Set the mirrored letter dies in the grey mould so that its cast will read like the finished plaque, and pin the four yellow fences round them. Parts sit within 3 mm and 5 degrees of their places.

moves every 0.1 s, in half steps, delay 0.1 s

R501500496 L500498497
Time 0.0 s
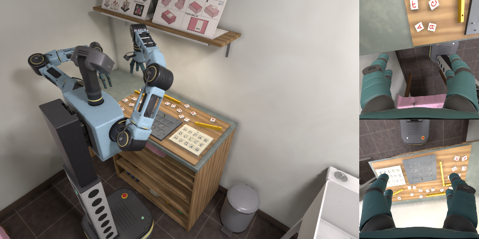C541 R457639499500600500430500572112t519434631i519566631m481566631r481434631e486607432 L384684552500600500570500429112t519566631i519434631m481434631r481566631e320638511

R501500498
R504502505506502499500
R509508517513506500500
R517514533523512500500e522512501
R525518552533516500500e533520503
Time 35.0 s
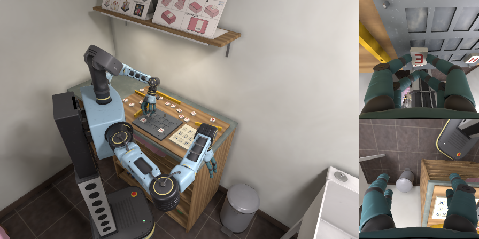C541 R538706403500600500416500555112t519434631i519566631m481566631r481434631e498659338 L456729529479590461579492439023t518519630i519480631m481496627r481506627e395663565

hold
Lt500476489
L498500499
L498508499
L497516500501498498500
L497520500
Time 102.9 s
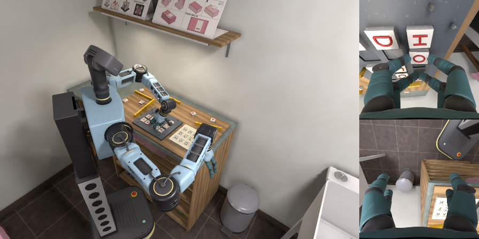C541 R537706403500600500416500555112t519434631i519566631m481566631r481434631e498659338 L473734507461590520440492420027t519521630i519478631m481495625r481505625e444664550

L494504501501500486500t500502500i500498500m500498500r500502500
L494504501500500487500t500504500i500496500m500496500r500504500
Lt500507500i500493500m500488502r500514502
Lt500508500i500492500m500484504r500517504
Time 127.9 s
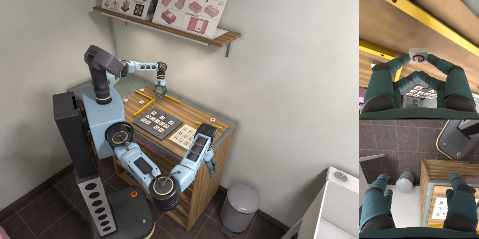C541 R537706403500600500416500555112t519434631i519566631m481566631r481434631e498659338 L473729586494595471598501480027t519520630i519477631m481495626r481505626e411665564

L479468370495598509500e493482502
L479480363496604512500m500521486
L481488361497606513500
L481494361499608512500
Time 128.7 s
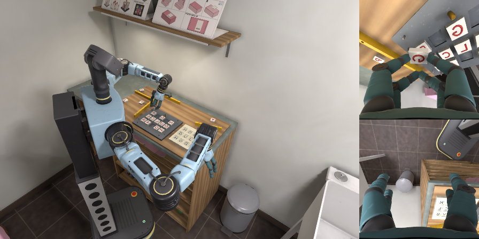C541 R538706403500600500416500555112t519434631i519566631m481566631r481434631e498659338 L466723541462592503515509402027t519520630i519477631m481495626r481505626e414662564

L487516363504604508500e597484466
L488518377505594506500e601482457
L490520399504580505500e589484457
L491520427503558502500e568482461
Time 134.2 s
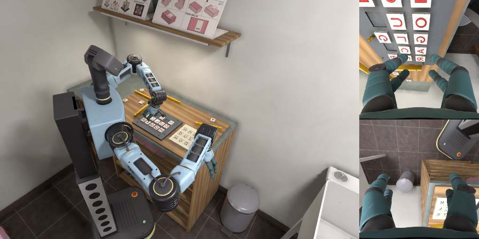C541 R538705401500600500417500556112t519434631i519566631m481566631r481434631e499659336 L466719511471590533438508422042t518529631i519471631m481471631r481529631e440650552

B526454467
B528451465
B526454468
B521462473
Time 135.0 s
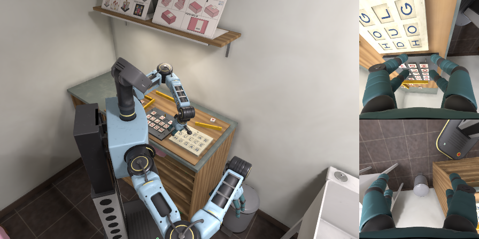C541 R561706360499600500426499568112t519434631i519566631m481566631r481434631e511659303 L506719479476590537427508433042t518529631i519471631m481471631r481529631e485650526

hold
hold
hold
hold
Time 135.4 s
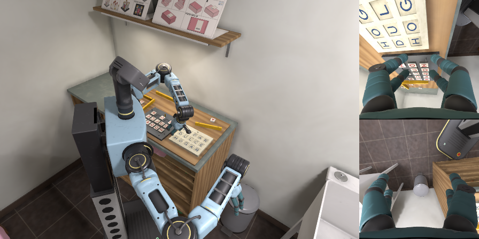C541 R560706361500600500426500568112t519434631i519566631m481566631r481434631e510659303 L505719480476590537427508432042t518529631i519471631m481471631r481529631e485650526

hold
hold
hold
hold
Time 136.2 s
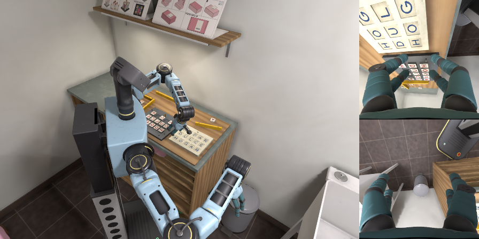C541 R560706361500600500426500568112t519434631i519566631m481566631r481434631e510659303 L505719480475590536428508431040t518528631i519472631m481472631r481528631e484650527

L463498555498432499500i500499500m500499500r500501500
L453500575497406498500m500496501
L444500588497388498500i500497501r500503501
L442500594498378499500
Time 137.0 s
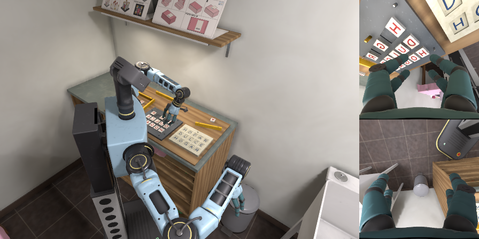C541 R560706361500600500426500568112t519434631i519566631m481566631r481434631e510659303 L490719506461592490537506407039t518527631i519472631m481472631r481528631e439659544

L451500599501374498500
L452500602504374498500e363544462
L452502605504374498500e377548453
L454502606504374498500e394544448
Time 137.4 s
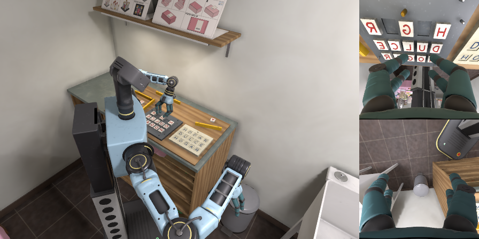C541 R560706361500600500426500568112t519434631i519566631m481566631r481434631e511659303 L483719520476592468587505450039t518527631i519472631m481472631r481528631e419665540

L455504607503374500500e412540447
L456504610504374501500e426534448
L455504614506372502500e435526450
L454506616506372502500e445522453
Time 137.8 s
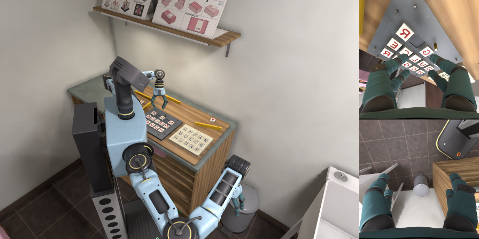C541 R560706361500600500426500568112t519434631i519566631m481566631r481434631e511659303 L476719539505592462597505524039t518527631i519472631m481472631r481528631e402672531

L451506619506372502500e456516459
L451506619506374502500e464516462
L448508619505374504500e474508472
L446508622505374504500e480502480
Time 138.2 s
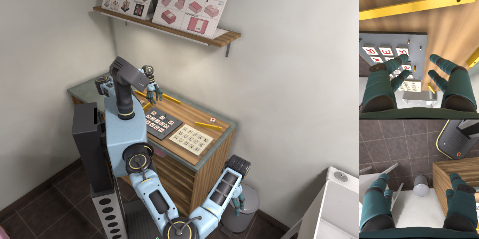C541 R560706361500600500426500568112t519434631i519566631m481566631r481434631e511659303 L468721559528593477553505585039t518527631i519472631m481472631r481528631e394676524

L443510623505372504500e489500489
L442510624505372504500e497498498
L440510623504372505500e505494506
L439510622504372505500e515488519
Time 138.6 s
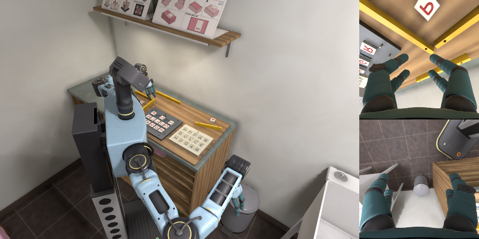C541 R560706361500600500426500568112t519434631i519566631m481566631r481434631e511659303 L459723581533594503480504598039t518527631i519472631m481472631r481528631e391676521

L436510620504372505500e525486530
L434510618502372507500e538484539
L434510615501372506500e550480546
L433510613501374506500e566476556
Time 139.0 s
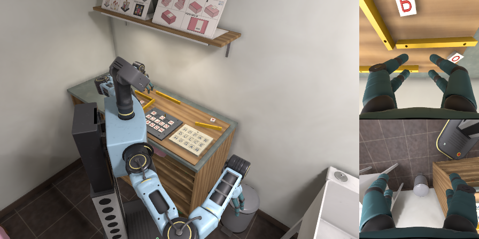C541 R560706361500600500426500568112t519434631i519566631m481566631r481434631e511659303 L446725605517595525412503548039t518528631i519472631m481472631r481528631e397673528

L435510607502378504500e581472562
L442508592502394504500
L454504573502414504500
L471500548502442504500
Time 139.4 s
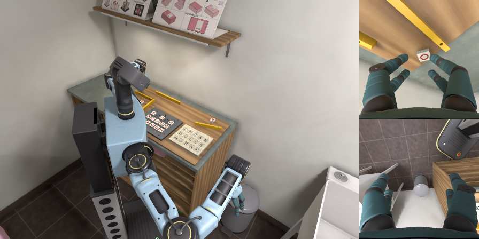C541 R560706361500600500426500568112t519434631i519566631m481566631r481434631e511659303 L435728622495596528402501481039t518527631i519472631m481472631r481528631e411668537

L484498528503466502500
hold
hold
hold
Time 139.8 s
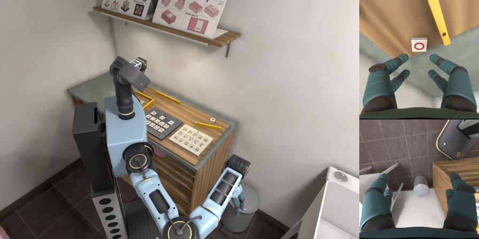C541 R560706361500600500426500568112t519434631i519566631m481566631r481434631e511659303 L431729627489596527408500461039t518527631i519472631m481472631r481528631e417667539

hold
hold
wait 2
L501496496
L502496494
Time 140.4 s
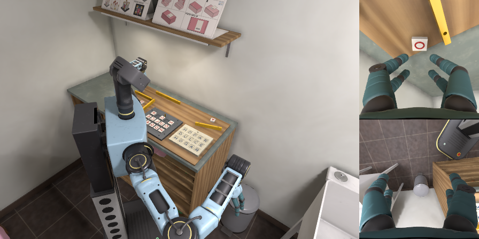C541 R560706361500600500426500568112t519434631i519566631m481566631r481434631e511659303 L432729628489596527408500461039t518527631i519472631m481472631r481528631e417666540

hold
hold
hold
L498514496
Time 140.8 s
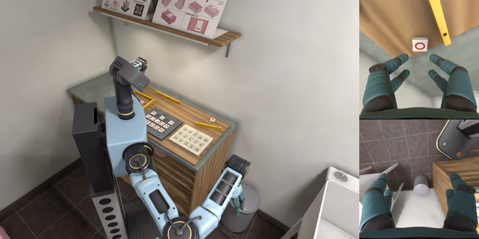C541 R560706361500600500426500568112t519434631i519566631m481566631r481434631e511659303 L432728627489596527408500461039t518527631i519472631m481472631r481528631e416667539

L498530493
L498542493498498499500
L496542495
L498534496
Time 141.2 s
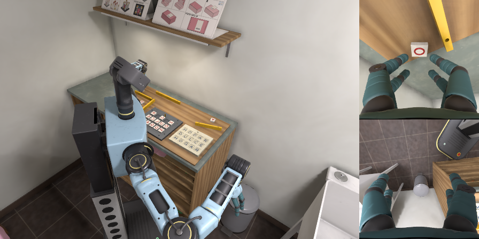C541 R560706361500600500426500568112t519434631i519566631m481566631r481434631e511659303 L432734627489596527408500461039t518527631i519472631m481472631r481528631e417667539

L498524496500500500500
hold
hold
hold
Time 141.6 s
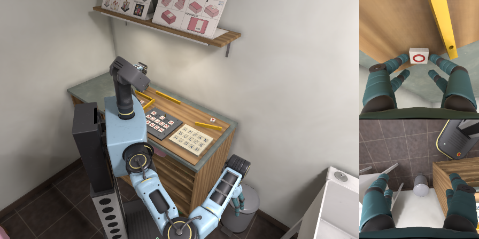C541 R560706361500600500426500568112t519434631i519566631m481566631r481434631e511659303 L432738626488596527408500461039t518527631i519472631m481472631r481528631e418667540

Lt500495500i500506500m500506500r500494500
Lt500496500i500504500m500504500r500496500
Lt500493498i500512497m500512497r500488497
Lt500497500i500504500m500504500r500496500
Lt500501500i500499500m500504500r500496500
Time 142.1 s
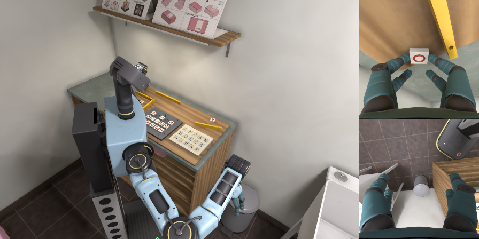C541 R560706361500600500426500568112t519434631i519566631m481566631r481434631e511659303 L432738626489596526408500461031t518523630i519477631m481479630r481521630e418667540

Lt500502501m500502501r500498501
Lm500503501r500497501
Lt500499500i500504499m500502500r500498500
Lt500487496i500521493m500517493r500483493
Lt500476491i500535484m500531483r500469483
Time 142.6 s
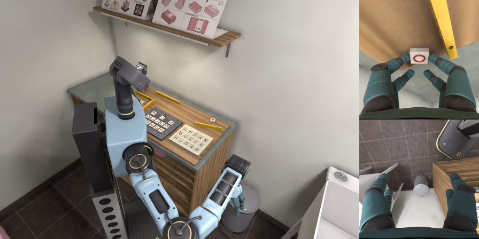C541 R560706361500600500426500568112t519434631i519566631m481566631r481434631e511659303 L432738626489596526408500461030t518524631i519478630m481485630r481515630e418667540

L500496497t500471487i500540477m500536477r500464477
L500482497500502500500t500473488m500525483r500475483
L503464492500504500500t500472488i500540477
L514444475501518498500t500473488
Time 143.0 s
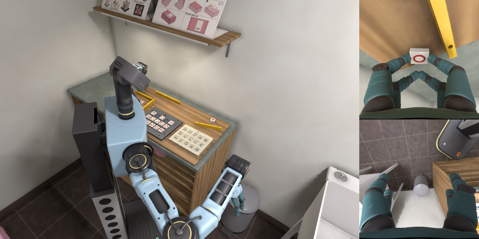C541 R560706361500600500426500568112t519434631i519566631m481566631r481434631e511659303 L432737626489596526408500461027t518522630i519479630m481495626r481505626e418667540

L528430454504534498500m500524483
L547426423505558496500
L565432396507580498500e405524439
L579446374506596495500e413526436
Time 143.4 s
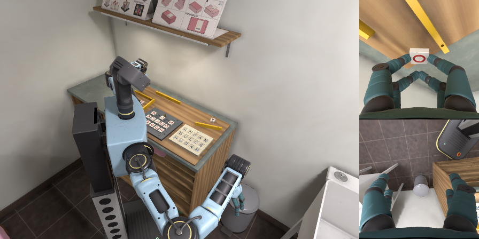C541 R560706361500600500426500568112t519434631i519566631m481566631r481434631e511659303 L438726618497595530401502484027t518522630i519478630m481495626r481505626e407668535

L588458363505602494500e428528437
L587468358503606492500e441524442
L588476356502606491500e455520450
L587482355500608490500e468518460
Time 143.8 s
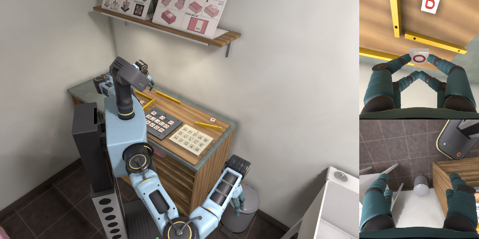C541 R560706361500600500426500568112t519434631i519566631m481566631r481434631e511659304 L455718592520594528413504549027t518522630i519478630m481495626r481505626e391674522

L588488353499608492500e479516471
L586496352497608490500e488512483
L585504351495608491500e498510496
L582510351495608491500e511510509
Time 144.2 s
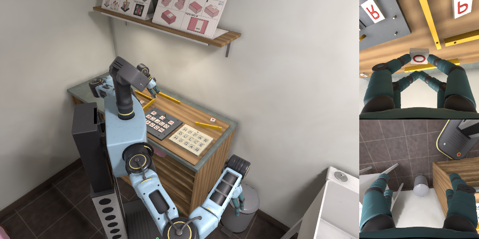C541 R560706361500600500426500568112t519434631i519566631m481566631r481434631e511659303 L469717570535593513452506588027t518522630i519478630m481495626r481505626e388675518

L582516351492608491500e521508521
L579522351492608491500e533498536
L578526353491606493500e545490550
L571530363492598494500e557486557
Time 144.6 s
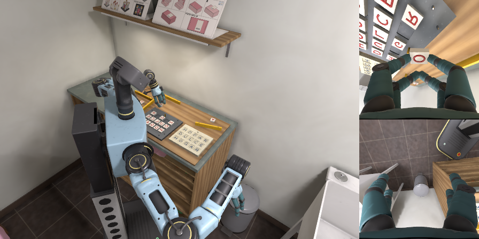C541 R560706361500600500426500568112t519434631i519566631m481566631r481434631e511659303 L485720541538591482521510597027t518522630i519478630m481495626r481505626e393676523

L560532380491586495500e563480559
L543534412492562497500e553484546
L524532443494540498500
L509528472497520498500
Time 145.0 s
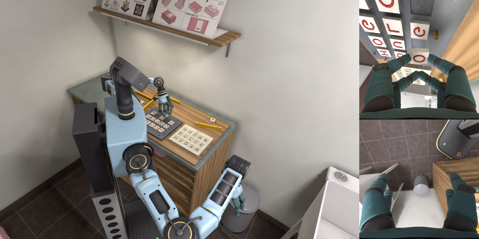C541 R560706361500600500426500568112t519434631i519566631m481566631r481434631e511659303 L493726525529589466557513581027t518522630i519478630m481495626r481505626e401673530

L501522488
hold
hold
hold
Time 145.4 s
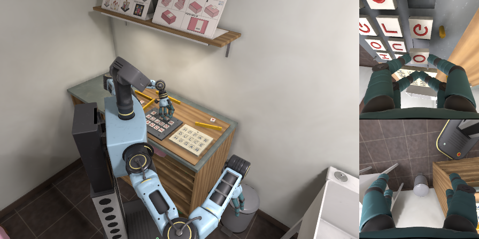C541 R560706361500600500426500568112t519434631i519566631m481566631r481434631e511659303 L494729522527589463562513577027t518522630i519479630m481495626r481505626e403673532

hold
Li500541476
hold
L497500500
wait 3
L497508498502500501500
L495516496503498502500
L494522498
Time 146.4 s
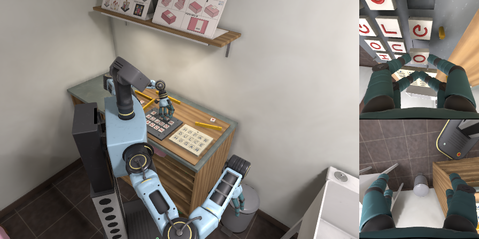C541 R560706361500600500426500568112t519434631i519566631m481566631r481434631e511659303 L494730523527589463562513577027t518522630i519479630m481495626r481505626e403673532

L496520499
L497516500
L500512500
L498506503
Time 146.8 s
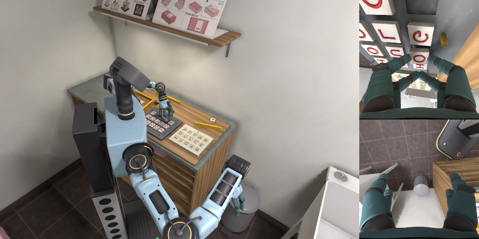C541 R560706361500600500426500568112t519434631i519566631m481566631r481434631e511659303 L493733522527590464561513578027t518522630i519479630m481495626r481505626e403672532

L496502505
L496500505
hold
hold
